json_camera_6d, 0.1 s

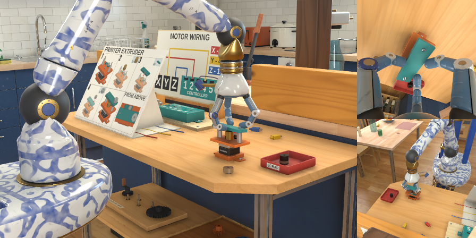R 142 26 1231, 4 98 21, 81 -15 57, 38, tips 0 -30 132, 21 13 131, -21 14 131. Base. Camera 375, -3 -98 -22
{"arm": {"position": [0.142, 0.026, 1.231], "rotation": [-0.592, -0.146, 0.793, 0.805, -0.154, 0.573], "gripper": 0.038, "thumb": [0.000, -0.030, 0.132], "index": [0.021, 0.013, 0.131], "middle": [-0.021, 0.014, 0.131]}, "base": [0.000, 0.000, 0.000]}

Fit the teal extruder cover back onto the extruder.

{"arm": {"position": [0.143, 0.025, 1.232], "rotation": [-0.592, -0.146, 0.793, 0.805, -0.154, 0.573], "gripper": 0.036, "thumb": [0.000, -0.030, 0.133], "index": [0.022, 0.013, 0.131], "middle": [-0.021, 0.013, 0.131]}, "base": [0.000, 0.000, 0.000]}
